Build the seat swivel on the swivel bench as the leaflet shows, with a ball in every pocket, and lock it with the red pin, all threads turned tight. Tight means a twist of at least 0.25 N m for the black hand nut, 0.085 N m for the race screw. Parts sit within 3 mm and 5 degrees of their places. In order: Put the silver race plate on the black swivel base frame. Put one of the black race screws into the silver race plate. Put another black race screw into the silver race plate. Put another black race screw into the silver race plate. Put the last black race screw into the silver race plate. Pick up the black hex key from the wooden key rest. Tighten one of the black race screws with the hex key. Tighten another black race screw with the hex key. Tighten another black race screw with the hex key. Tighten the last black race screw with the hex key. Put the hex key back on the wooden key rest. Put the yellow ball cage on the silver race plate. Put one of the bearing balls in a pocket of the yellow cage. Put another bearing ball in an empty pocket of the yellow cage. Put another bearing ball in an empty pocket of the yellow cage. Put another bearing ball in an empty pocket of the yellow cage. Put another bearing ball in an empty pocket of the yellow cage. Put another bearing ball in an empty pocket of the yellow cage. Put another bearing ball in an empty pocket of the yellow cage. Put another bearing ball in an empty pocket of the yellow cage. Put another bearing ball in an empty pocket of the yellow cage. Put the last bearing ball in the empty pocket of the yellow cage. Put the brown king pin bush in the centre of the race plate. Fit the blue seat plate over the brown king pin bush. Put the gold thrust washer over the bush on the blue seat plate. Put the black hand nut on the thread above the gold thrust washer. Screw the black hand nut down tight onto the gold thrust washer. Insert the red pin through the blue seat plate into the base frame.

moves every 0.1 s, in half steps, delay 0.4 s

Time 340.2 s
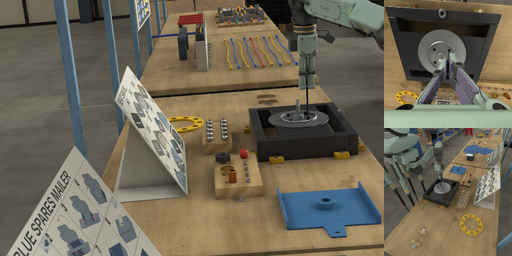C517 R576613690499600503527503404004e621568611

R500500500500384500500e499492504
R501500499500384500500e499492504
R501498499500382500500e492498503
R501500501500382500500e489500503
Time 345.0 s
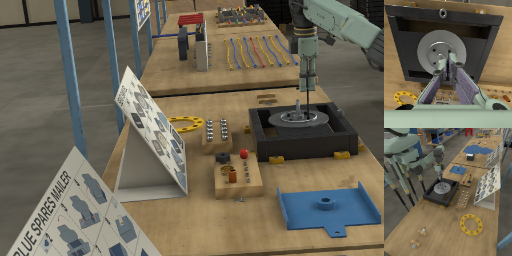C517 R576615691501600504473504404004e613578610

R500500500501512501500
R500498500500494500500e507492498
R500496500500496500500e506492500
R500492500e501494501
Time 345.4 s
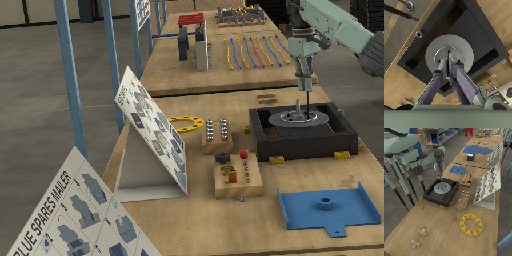C517 R576615691503600502423504436004e608583611

R500490500500492500500e504488501
R500494500500452500500e525466499
R499498499500408500500
R499498499500388500500
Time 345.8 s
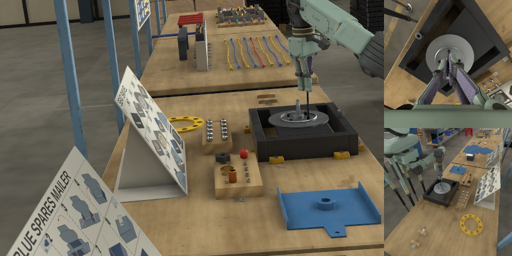C517 R576614691503600503425504434004e609582611

R499500499500384500500e547448502
R501500499501386501500e531472501
R501500499501382501500e515492498
R500500497500384500500e504500498
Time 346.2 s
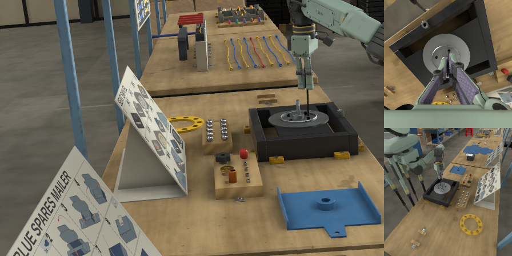C517 R576613691501600503473503404004e617571611

R499500499501384499500e500500500
R500500500500386500500e499498501
R503500500500384500500e500494503
R503500500500382500500e502490504
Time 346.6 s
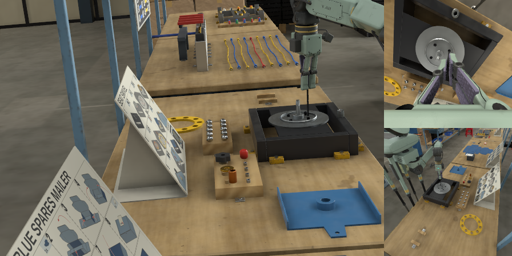C517 R576613690498600503557504418004e621568611

R501498499500382500500e499492504
R500500500500384500500e490500505
R500500500500386500500e488502505
R503500500500384500500e488500505
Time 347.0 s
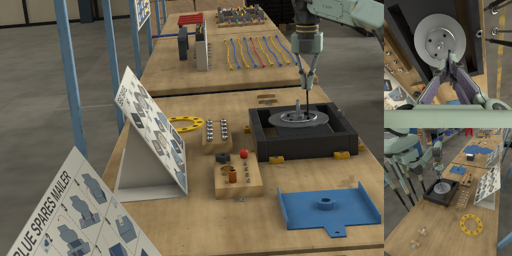C517 R577613690496600500599504491004e621566611

R501500501500384500500e489498503
R501500501500382500500e490498505
R500500500500384500500e492498506
R500500500500384500500e493500505
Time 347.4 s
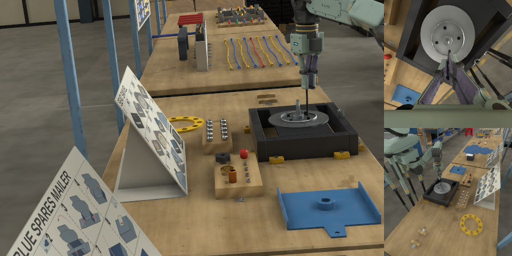C517 R577613690497600497571504570004e619566612

R500500503500384500500e495498503
R500500503500386500500e497498503
R500500503500382500500e499500501
R500500500500382500500e499506499
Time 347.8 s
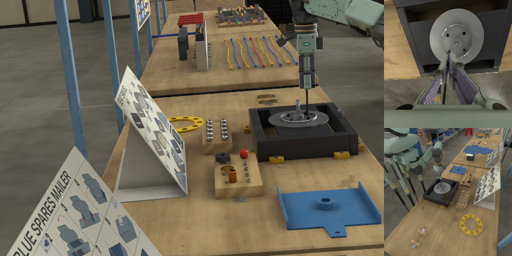C517 R577613690501600496481504598004e618566613

R500500500500390500500e501500499
R499500501500434500500
R500502500500476500500
R500504500
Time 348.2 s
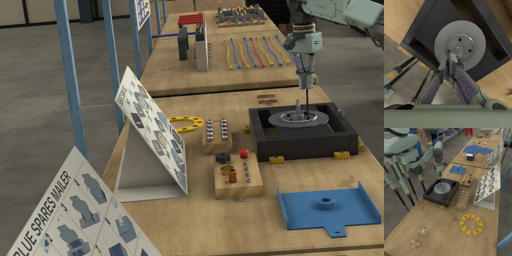C517 R577613691503600498418504557004e617566613

R500504500
R500504500
R500506500
hold
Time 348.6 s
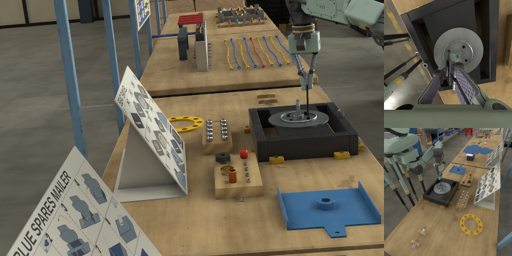C517 R577614691503600499405504530004e618565613

hold
hold
R500502500500548500500
R501502499500598500500e453562493
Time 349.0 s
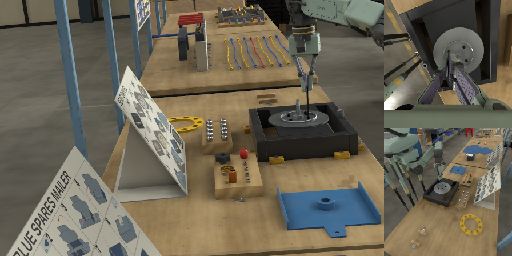C517 R577615691504600499405504530004e618565613

R499502499500616500500e456558495
R499502499500618500500e479528500
R501502499500618500500e497506500
R501502499499618501500e504500498
R500502497500618500500e508498497
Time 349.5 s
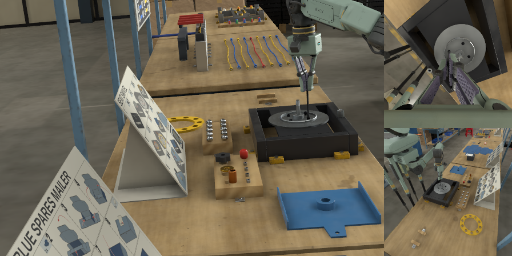C517 R577615691503600497436504577004e611574612

R499502499500618500500e510498495
R499502499500620500500e505506494
R499502499500620500500e503512494
R499502499500618500500e505510494
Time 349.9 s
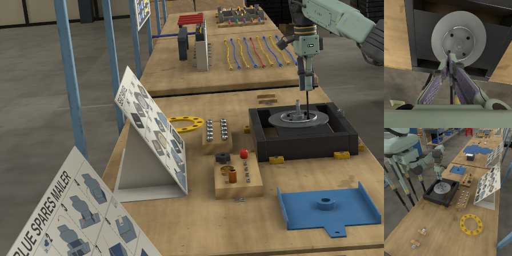C517 R577615690499600496508504600004e611575612

R499502499500618500500e508508494
R497502500500616500500e508502497
R497502500500618500500e504508496
R497502500500620500500e501510496
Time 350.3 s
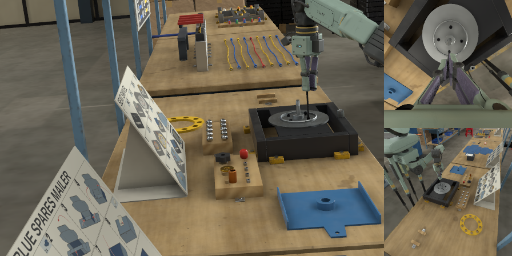C517 R577615690497600498589504546004e612577610

R499502501499618501500e501504499
R499502501499618501500e501502499
R499502501499618501500e500500500
R499502501500618500500e500498500
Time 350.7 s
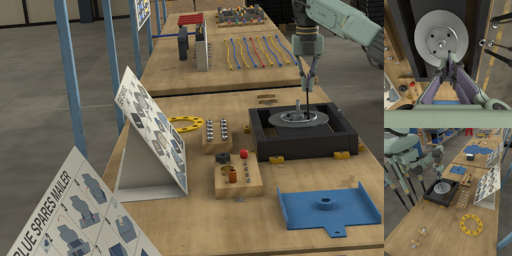C517 R576615690496600502596504472004e613578609

R499502501500618500500e500494503
R500502500499620501500e500492503
R500502500499616501500e492500503
R500502500500616500500e483510504
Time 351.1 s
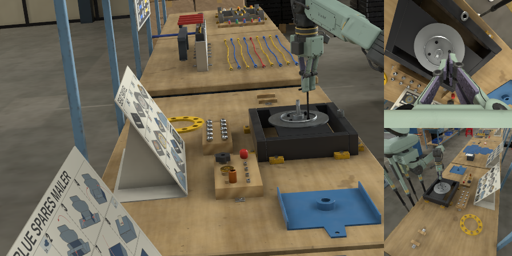C517 R576615691498600504539504408004e613579609

R500502500500608500500
R500500500499562501500e478522504
R499500501499512501500
R501498501
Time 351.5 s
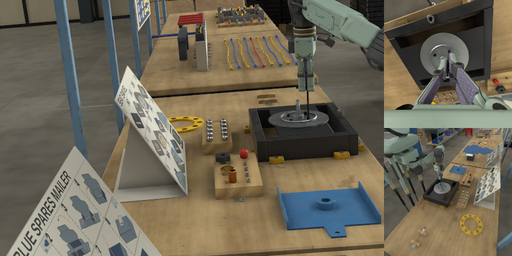C517 R576615691502600504453504412004e612579610

R500496500501496501500
R500492500
R500490500500492500500
R500492500500452500500
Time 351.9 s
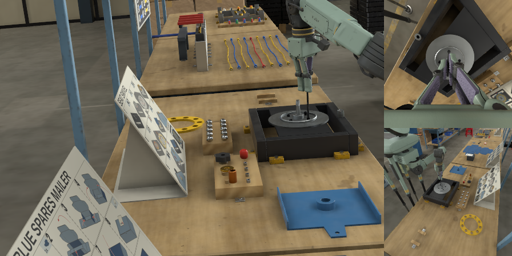C517 R576615691503600502424504435004e609582611

R499498499500408500500e548444497
R499500499500386500500e551442500
R500500500500384500500
R499500499501382501500e533466502
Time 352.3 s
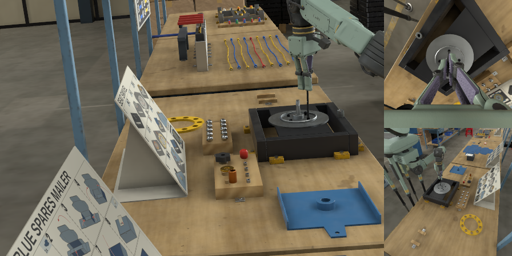C517 R576614691502600503429504429004e611579610

R500498497501382501500e515492498
R501500499503386500500e504504498
R501500499501384499500e500502500
R501500499500382500500e500496503
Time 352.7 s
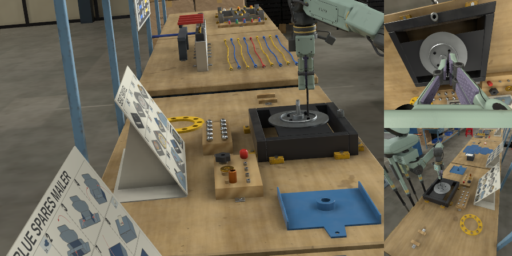C517 R576614691500600503506503400004e621567611

R500500500500384500500e499492504
R500500500500382500500e499490504
R501500499500382500500e497490506
R503500500500384500500e492498503
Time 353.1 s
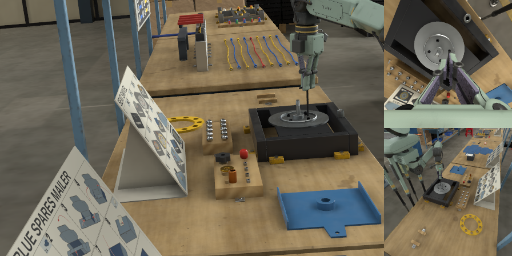C517 R576613690497600502586504449004e621567611

R501500501500386500500e488502505
R500500500500386500500e488502505
R501500499500382500500e490500505
R501500501500382500500e490498505
